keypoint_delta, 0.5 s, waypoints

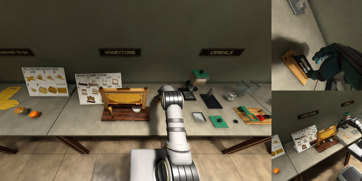R 261 710 628, 34 94 0, 0 0 100, 28, tips 13 19 104, 20 60 105, 6 60 105. Base. Head 0 45. Camera 783, 0 71 71, 100 0 0

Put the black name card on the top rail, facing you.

R508522500499499517499499484t500507500i500491500m500490500 B500500500 E500500
